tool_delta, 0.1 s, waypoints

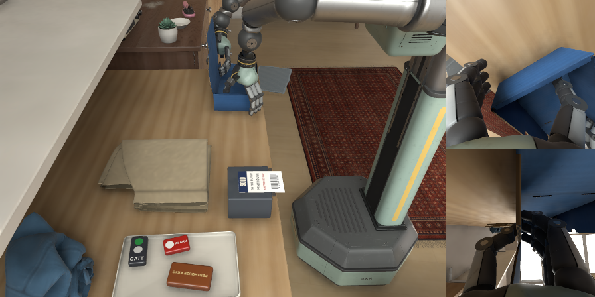R -27 667 1307, -5 58 -82, 100 2 -5, 0, tips 0 -8 142, 23 8 145, 0 7 145, -23 6 145. L 53 678 1086, -11 99 1, -76 -9 64, 113, tips 0 67 145, 23 -63 147, 0 -64 147, -23 -64 147. Base. Camera 721, -1 64 77, 100 1 0

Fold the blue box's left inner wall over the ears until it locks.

R505503504499501500500t500519489i500485493m500492496r500493497 L508503502496505512476t500484503i500507502m500507502r500505501 B501500500
